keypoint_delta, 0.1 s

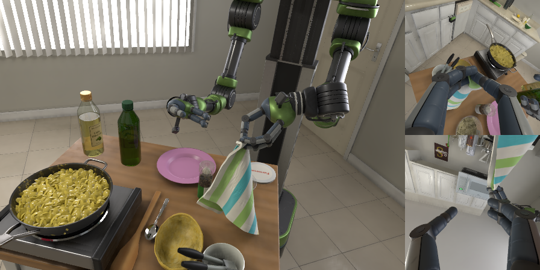R 3 404 759, 36 -23 -90, 89 38 26, 55, tips 0 -37 145, 12 35 147, -12 35 147. L 135 387 624, -71 54 -44, -65 -28 71, 0, tips 0 5 142, 12 0 142, -12 -9 146. Camera 725, 4 52 85, 100 -7 0

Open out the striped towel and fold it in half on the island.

R482498489552511505542524538t500499500i500501500m500501500 L523461497475479532468483529t500481488i500509495m500521490
